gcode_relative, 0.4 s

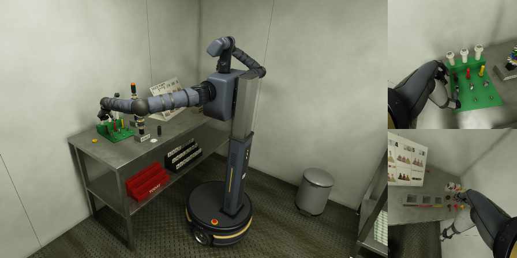R 331 -429 1182, 0 0 -100, 87 -50 0, 96, tips 15 -12 123, 21 106 124, 4 106 125, -13 107 122, -28 104 102. L 647 443 951, 5 -41 -91, -99 -12 0, 31, tips 16 -15 107, 16 -79 108, 6 -44 74, -10 -41 66, -21 -39 60. Base. Camera -647 1216 1613, 54 -71 -46, -79 -61 2

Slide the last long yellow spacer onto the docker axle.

T2 G91 G1 X31.9 Y43.6 Z-49.4 A0.1 B0.1 C24.0 S30.8
